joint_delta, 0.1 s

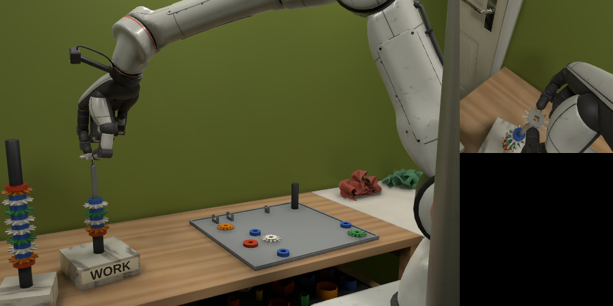R joints -41 17 88 -32 46 33, 603 441 259, 0 15 -99, 98 17 2, 23, tips 24 35 155, 24 95 157, 9 62 94, -14 59 84, -30 58 76. Torso joints 460. Base. Camera -384 588 448, 89 -42 -19, -43 -90 -1

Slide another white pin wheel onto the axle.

R501500510501487508485t500504499i500497499m500500500r500500500l501500500 B500500500
